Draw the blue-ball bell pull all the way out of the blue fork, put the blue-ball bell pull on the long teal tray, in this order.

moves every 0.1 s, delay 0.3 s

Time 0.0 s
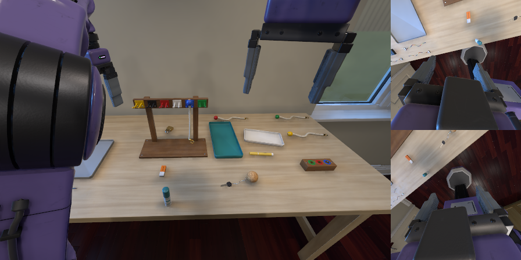C535 R535527315500600500592500461094e551517246 L435547351500600500592500461094e468514277 E523535

hold
B501500504
B504500514
B508500528
L499501501 B513500542
R498501502 L498501502 B516501555
R498501502 L498501501 B519501566
B521501573
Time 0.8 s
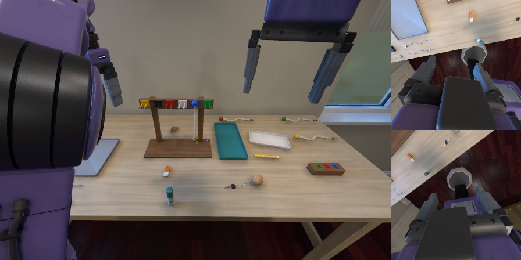C535 R535527315500600500592500461094e551517246 L435547352500600500592500461094e467514278 E523535

R498499500 L498500499 B523502577
B524502580
L499500500 B524502579
B523502574
B520501569
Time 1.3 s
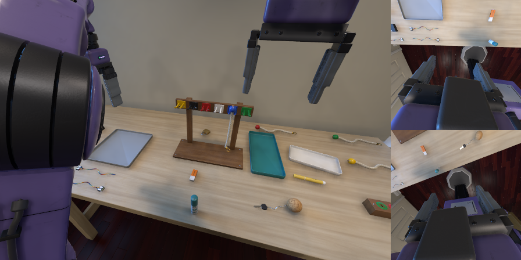C535 R535527315500600500592500461094e551517246 L434547351500600500592500461094e468514277 E523535

B518501560
B515501550
B511501537
R502500499 L502499500 B506500522
hold
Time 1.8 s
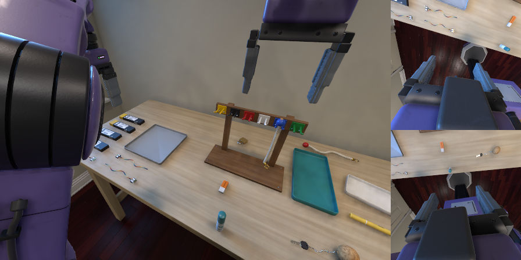C535 R535527315500600500592500461094e551517246 L434547351500600500592500461094e468513277 E523535

L503499499
hold
hold
hold
hold
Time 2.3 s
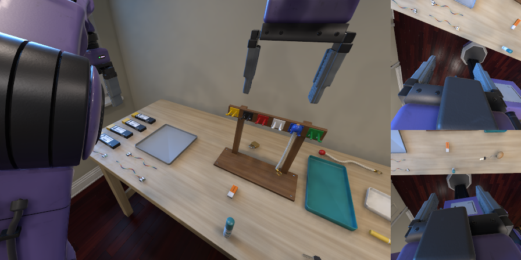C535 R535527315500600500592500461094e551517246 L435547352500600500592500461094e467514277 E523535

hold
L500499499
hold
hold
R500500500
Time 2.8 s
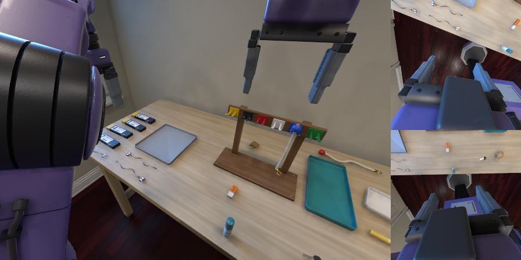C535 R535527315500600500592500461094e551517246 L435547352500600500592500461094e468514277 E523535

hold
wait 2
E488501
E462505
E427509
E396512
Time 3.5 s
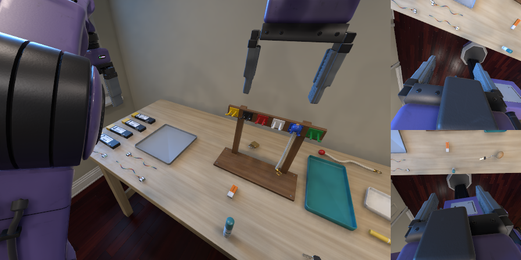C535 R535527315500600500592500461094e551517246 L435547351500600500592500461094e468514277 E523535

E379514
E381514
E402512
E437508
hold
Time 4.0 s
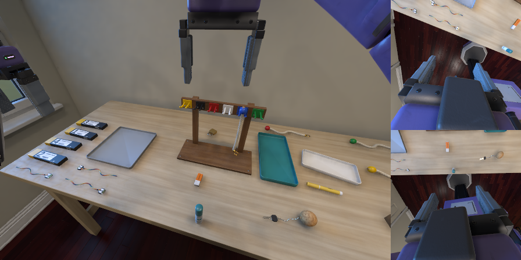C538 R496526322500600500600500502094e540516266 L390546315500600500600500502094e450512260 E499538

hold
hold
hold
hold
hold
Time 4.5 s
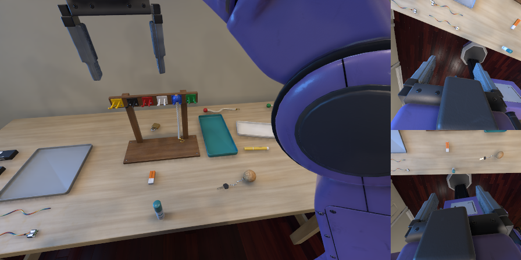C540 R471525318500600500595500530094e528515276 L371546281500600500595500530094e444512246 E483540

hold
R501501501
R502503504500502500500
R505506508499504500500
R508510514499507499500e508500508
R510515520499510499500e512500512
R513521526499512499500e515500515
R515526532500513499500e518500516
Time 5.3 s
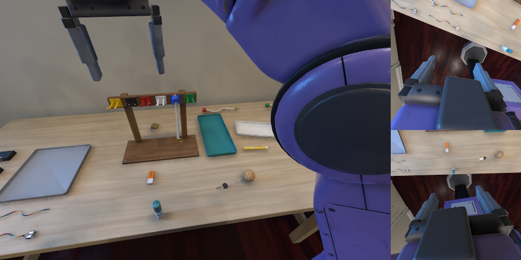C540 R471526319500600500596500528094e529515276 L370546281500600500595500530094e444512246 E483540

R517530537502514499500e521500518
R518535542505514499500e524501520
R520538547508513499500e527502521
R520542552511511500500e529503522
R520543556514508501500e531505523
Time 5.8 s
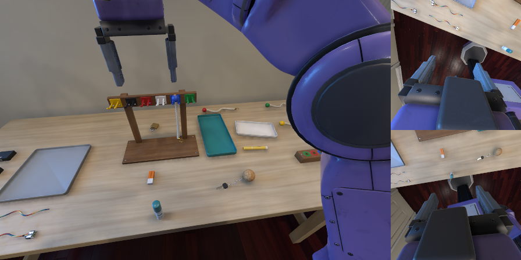C540 R476535330502600499599498512094e535515283 L370546281500600500595500530094e444512246 E483540

R519544558517505501500e533506523
R518542559520501502500e534508522
R515539558522497502500e534509521
R510534555524493503500e534511520
R505529551525489504500e533512518
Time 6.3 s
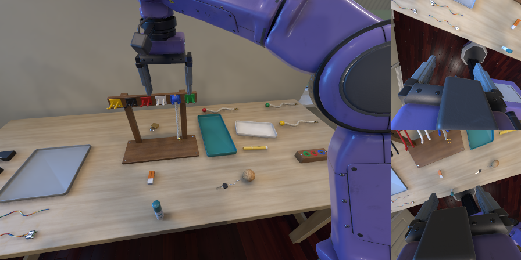C540 R484551350502599514600498499094e547517292 L370546281500600500595500530094e444512246 E483540

R501523546526486504500e532512516
R496517540525484504500e531512514
R493511533524483504500e528512513
R490507526521483505500e525511511
R489504519519484504500e522511509
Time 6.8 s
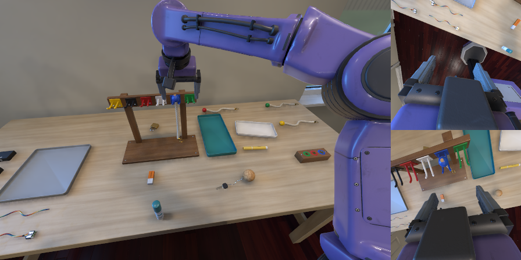C540 R487564370496590542600500509094e558521299 L370545281500600500595500530094e444512245 E483540

R488501514516486504500e518509507
R490500509513488503500e514508505
R492499505509492502500e510505504
R495499502506495501500e507503502
Re504502501
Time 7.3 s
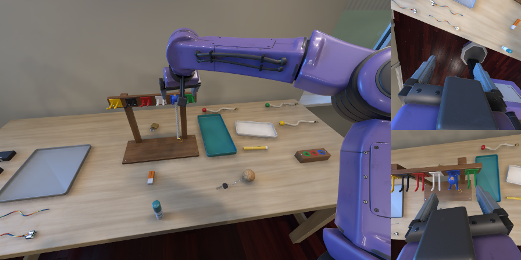C540 R483566379481576562595500530094e566525302 L370546281500600500595500530094e444512246 E483540

R499500500501499501500
hold
hold
hold
R500503503500500500460
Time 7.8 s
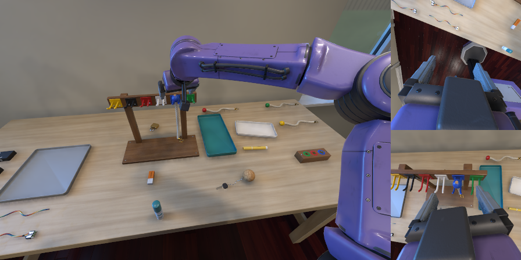C540 R481566380476572565594500535094e568526303 L370546281500600500595500530094e444512246 E483540

R499507507500500500460
R497515514500500500466
R495522520
R493527524
R493527525
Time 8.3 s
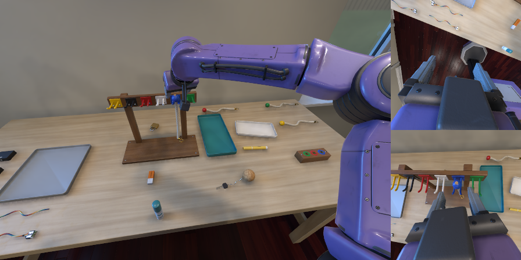C540 R481567382475572565594500535052e567527304 L370545281500600500595500530094e444512246 E483540

R493523521
R495517515
R497510509
hold
hold
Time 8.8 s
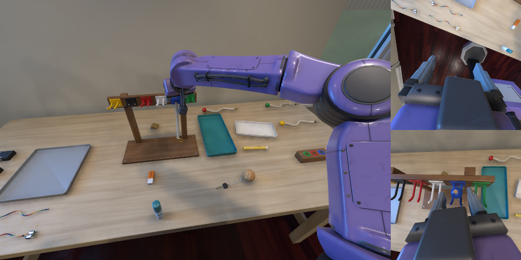C540 R479577390475572565594500535052e562531308 L370545281500600500595500530094e444512245 E483540

hold
hold
R500500500500500500460
R500500500500500500460
R500500500500500500460
R500500500500500500490
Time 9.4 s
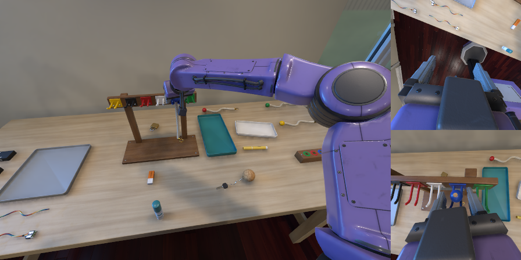C540 R478578391475572565594500535050e562532309 L370545281500600500595500530094e444512245 E483540

R500498500500500500490
R500496499500500500490
R500491497
R501487491
R502485485
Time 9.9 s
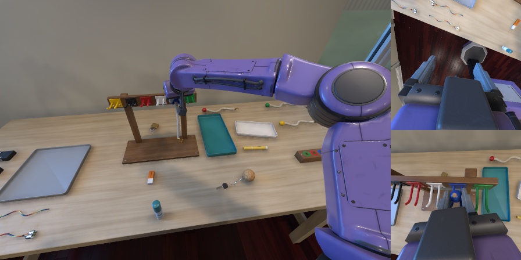C540 R478578391475572565594500535028e562532309 L370545281500600500595500530094e444512245 E483540

R504487478e512491491
R504491473
R505495470
R504498469
R505499469
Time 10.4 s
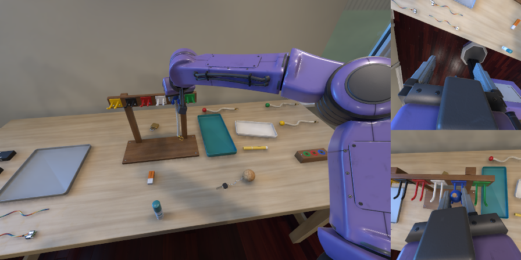C540 R479573386475572565594500535028e564529306 L370546281500600500595500530094e444512246 E483540

R504500472
R503500477
R502500485
hold
hold
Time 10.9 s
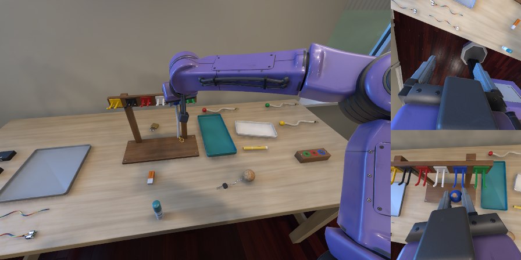C540 R481573375475572565593500535028e569525301 L370546281500600500595500530094e444512246 E483540

hold
R500500499
hold
hold
hold
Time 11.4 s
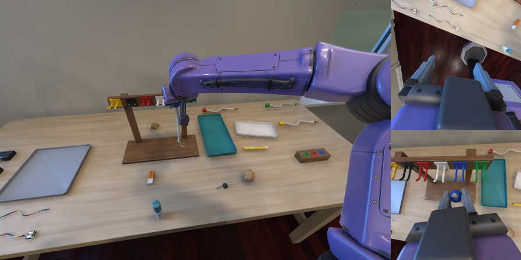C540 R481573373475572565594500535028e569524300 L370546281500600500595500530094e444512245 E483540

R502500500e503503502
R504500501
R508500501501500500500
R512499502502501501500
R517499502504502501500
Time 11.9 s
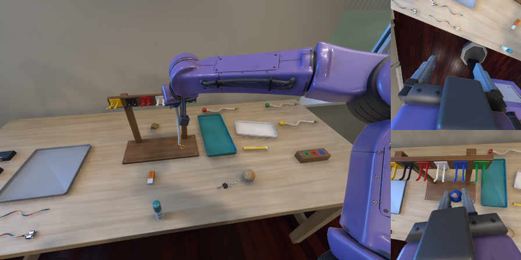C540 R481573373475572565594500535028e570524300 L370546281500600500595500530094e444512246 E483540

R522499503505503502500
R528499505506503502500
R533499505507503502500e529504492
R539499506508504502500e534507491
R543500506509504503500
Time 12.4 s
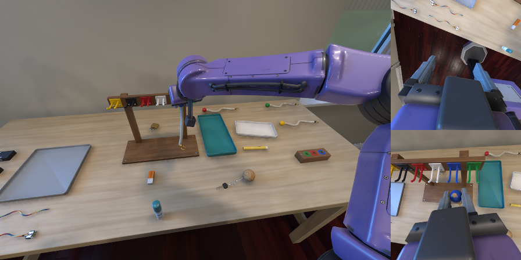C540 R488573374476568569594500533028e576524298 L370545281500600500595500530094e444512246 E483540

R545500507509505503500
R546499509510505503500
R545499520510505503500
R543499535510505502500e526520500
R538500557510505502500
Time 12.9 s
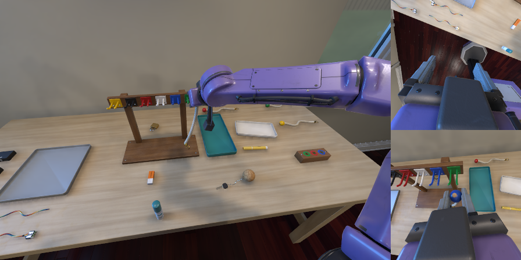C540 R503573376477559577596500529028e589528295 L370546281500600500595500530094e443512245 E483540

R534500576509505502500
R528500590509504502500
R522499597508504501500
R517499599507503501500e462518539
R511500598506502501500e453523542
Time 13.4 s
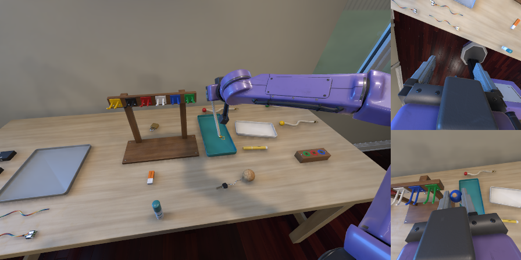C540 R517572397480549585597500522028e593534298 L370545281500600500595500530094e443512245 E483540

R506503595505502501500e446531544
R501507589505501501500e440540543
R497513571
R496519551
R497526527
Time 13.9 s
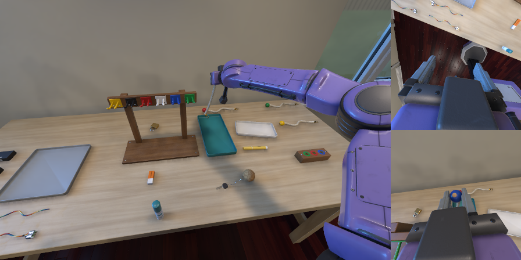C540 R522573434483543588598500519028e575543314 L370546281500600500595500530094e444512246 E483540

R498532509500500500500
R500538495497500500500
R501542486495500499500
R503545478492500499500e516497496
R503546471490500498500e520496495
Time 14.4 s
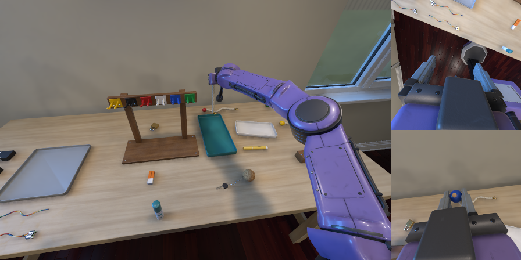C540 R521583446483542589598499519028e565553321 L370545281500600500595500530094e444512245 E483540

R504546464488500498500
R505547459486500498500
R506546456485500498500
R506547455484500497500
R506547455484500497500
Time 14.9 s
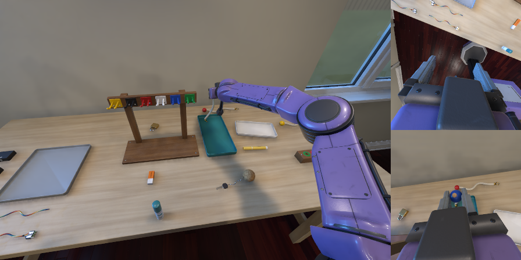C540 R523600436484553583598500519028e572552319 L370546281500600500595500530094e444512246 E483540

R506547454484500497500
R507547454484500497500e516501495
R506547454484500497500e515504496
R507546454484500497500
R506545455484500497500
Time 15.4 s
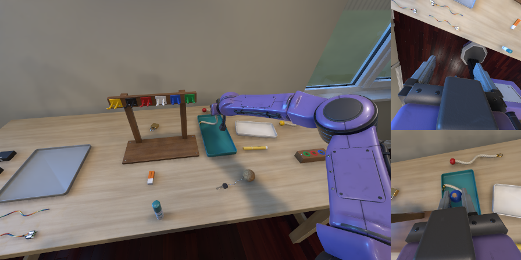C540 R525618419486569572598500519028e579550316 L370546281500600500595500530094e444512246 E483540

R506542457485500497500
R505538461487500497500
R505533467489500498500
R504529473491500498500
R503522480493500499500
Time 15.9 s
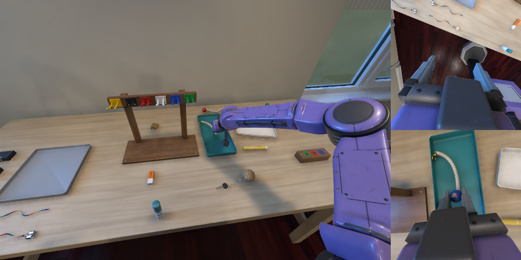C540 R528634402489582557598500519028e583551315 L370545281500600500595500530094e443512246 E483540

R502517485495500499500e503506501
R501511491
R500507495498500500500
hold
hold
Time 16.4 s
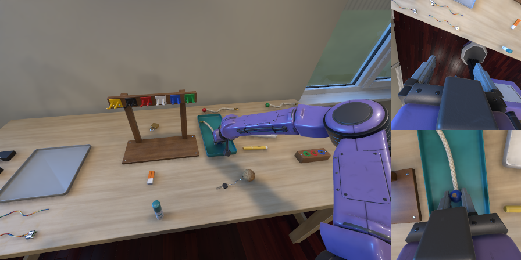C540 R529643394491586550598500519028e584552315 L370545281500600500595500530094e444512245 E483540

hold
hold
hold
hold
R500500500500500500540
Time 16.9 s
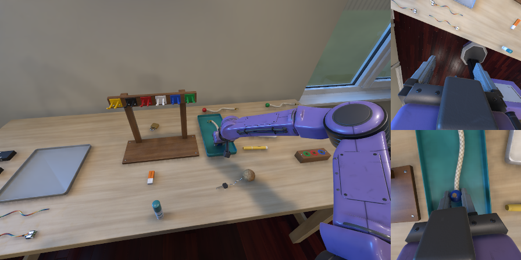C540 R529644394491587549598500519028e584553315 L370545281500600500595500530094e444512246 E483540

R500500500500500500540
R500500501500500500527
hold
R500498500
R500494499
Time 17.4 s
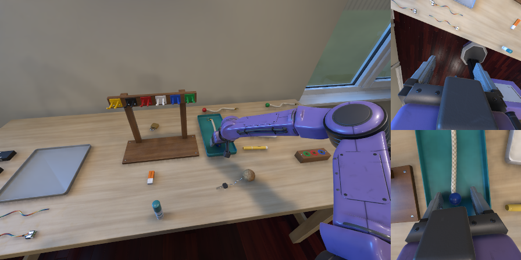C540 R529644394491587549598500519068e584553315 L370545281500600500595500530094e443512245 E483540

R500486499499500500500
R501473498498500499500
R500459496
R501444495497500499500e511481486
R500436494496500499500e512481484
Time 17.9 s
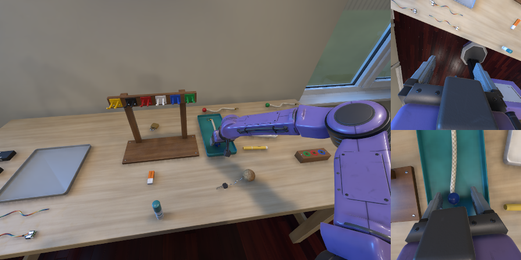C540 R529641394491587548598500519070e585552314 L370545281500600500595500530094e443512245 E483540

R501436495496500499500
R501443495496500499500
R500456496
R500470497
R500483499
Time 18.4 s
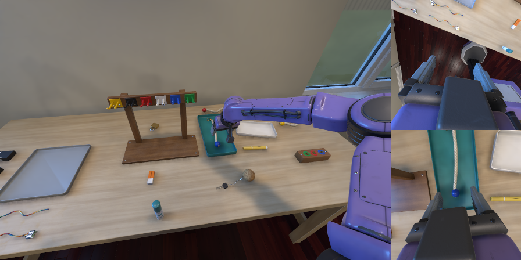C540 R529619392492589545598500519070e588545309 L370545281500600500595500530094e443512246 E483540

R500492500499500500500
hold
hold
hold
hold
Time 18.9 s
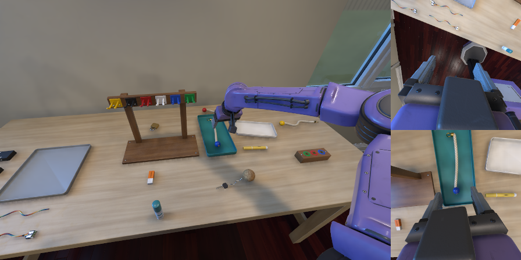C540 R529611391492590543598500519070e589542307 L370545281500600500595500530094e443512245 E483540

hold
hold
hold
hold
hold
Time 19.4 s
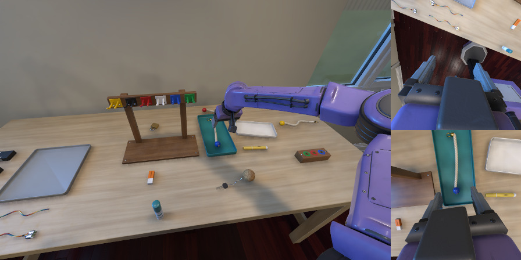C540 R529611391492590543598500519070e588542307 L370545281500600500595500530094e444512245 E483540

hold
hold
hold
hold
hold
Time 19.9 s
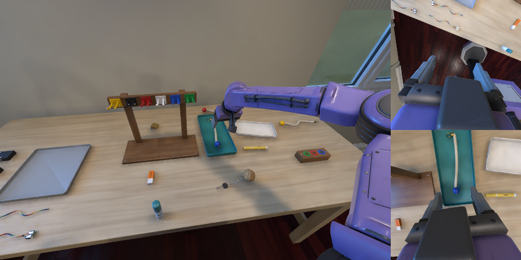C540 R529611391492590543598500519070e588542307 L370545281500600500595500530094e443512245 E483540

done
